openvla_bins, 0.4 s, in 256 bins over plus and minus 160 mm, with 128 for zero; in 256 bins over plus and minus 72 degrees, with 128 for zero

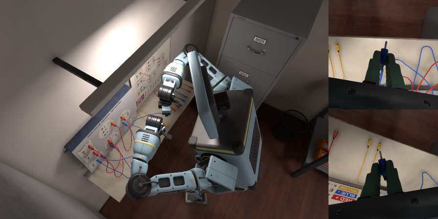R 14 23 1261, 2 54 84, 0 84 -54, 11. L -47 181 1196, 1 56 83, -68 61 -41, 11. Base. Camera 1346, 1 -54 -84

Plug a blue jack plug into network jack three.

128 128 128 128 128 128 1 128 128 128 128 128 128 1 149 145 149
